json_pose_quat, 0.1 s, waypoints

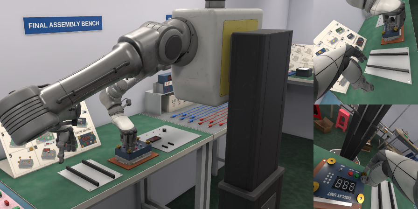R 389 70 874, 0 -1 -100, -98 20 0, 4, tips 16 37 134, 17 67 135, 7 47 73, -11 44 65. L 462 313 914, 0 0 -100, -64 77 0, 84, tips 11 -1 133, 26 -101 135, 7 -101 135, -11 -43 71. Base. Camera -497 898 1418, 64 -72 -28, -75 -66 0
{"right": {"position": [0.389, 0.070, 0.874], "rotation": [0.002, 0.634, -0.774, 0.004], "gripper": 0.004, "thumb": [0.016, 0.037, 0.134], "index": [0.017, 0.067, 0.135], "middle": [0.007, 0.047, 0.073], "ring": [-0.011, 0.044, 0.065]}, "left": {"position": [0.462, 0.313, 0.914], "rotation": [0.001, -0.341, 0.940, -0.001], "gripper": 0.084, "thumb": [0.011, -0.001, 0.133], "index": [0.026, -0.101, 0.135], "middle": [0.007, -0.101, 0.135], "ring": [-0.011, -0.043, 0.071]}, "base": [0.000, 0.000, 0.000]}

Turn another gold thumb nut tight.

{"right": {"rotation": [0.000, 0.543, -0.840, 0.000], "gripper": 0.000, "thumb": [0.017, 0.050, 0.130], "index": [0.018, 0.056, 0.131], "middle": [0.007, 0.047, 0.071], "ring": [-0.011, 0.045, 0.063]}, "left": {"position": [0.461, 0.314, 0.914], "rotation": [0.002, -0.341, 0.940, 0.001], "gripper": 0.085, "thumb": [0.011, 0.000, 0.133], "ring": [-0.011, -0.043, 0.072]}}
